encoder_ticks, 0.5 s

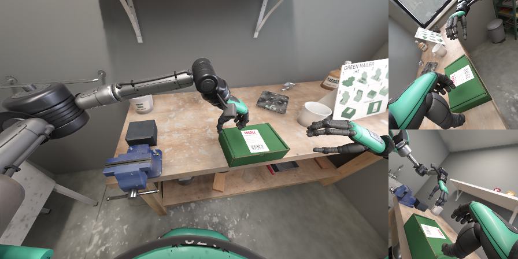R joints -9 53 24 88 139 -84 -83, 394 -370 166, 29 71 -64, 25 59 77, 60, tips 15 9 124, 21 84 126, 4 84 125, -12 84 122, -27 87 110. L joints 85 25 -81 104 75 -61 11, 427 -97 178, 5 1 -100, -36 93 0, 61, tips 15 -9 124, 21 -84 125, 4 -84 125, -13 -84 121, -28 -87 110. Torso joints 323. Base. Head 4 43. Camera 105 5 500, 69 5 -72, 7 -100 0
1947,2647,2320,3045,3633,1091,1101,60,15,9,124,21,84,126,4,84,125,-12,84,122,-27,87,110,3017,2329,1132,3234,2905,1349,2168,61,15,-9,124,21,-84,125,4,-84,125,-13,-84,121,-28,-87,110,323,0,0,2048,2093,2540

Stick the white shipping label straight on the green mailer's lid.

1940,2654,2319,3048,3641,1097,1096,60,15,9,124,21,85,126,4,84,125,-12,84,122,-27,86,110,3019,2091,1068,3000,2903,1337,2181,61,15,-9,125,21,-85,125,4,-85,125,-13,-84,121,-28,-87,110,323,0,0,2048,2093,2540
